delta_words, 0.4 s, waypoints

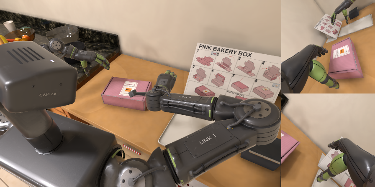R 80 538 594, 24 84 49, 23 -54 81, 96, tips 15 -12 123, 21 101 126, 4 106 126, -12 107 122, -28 102 104. L -263 521 729, 30 95 2, -95 30 -5, 96, tips 15 13 123, 21 -105 124, 4 -106 125, -13 -107 121, -28 -103 103. Base. Camera 714, -5 69 72, 100 7 0

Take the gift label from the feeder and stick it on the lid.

done
